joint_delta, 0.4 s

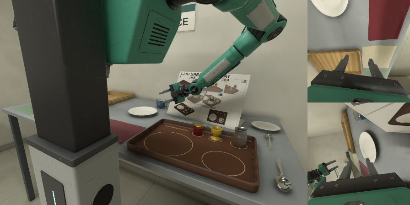R joints 83 21 -133 95 -118 -23 -80, 500 76 124, 1 93 -38, 0 -38 -93, 44. L joints 70 87 -86 137 -114 88 -54, 370 434 242, 6 24 -97, -96 26 0, 62. Torso joints 787. Base. Camera -328 -342 335, 84 49 -25, 50 -86 0

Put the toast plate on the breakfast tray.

R482489503481498498497500 L500500500499500499499500
